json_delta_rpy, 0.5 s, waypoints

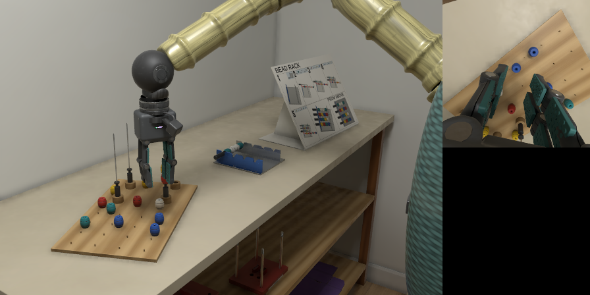R 716 121 130, -1 0 -100, 57 82 0, 36. Base. Camera 97 914 541, 47 -82 -33, -87 -50 1

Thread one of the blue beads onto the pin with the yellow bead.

{"arm": {"position": {"x": -0.9, "y": -0.4, "z": -95.7}, "rotation": {"roll": 0.2, "pitch": -0.2, "yaw": 0.1}}, "base": {"forward": 0.1, "left": 0.0, "turn_left": 0.0}}
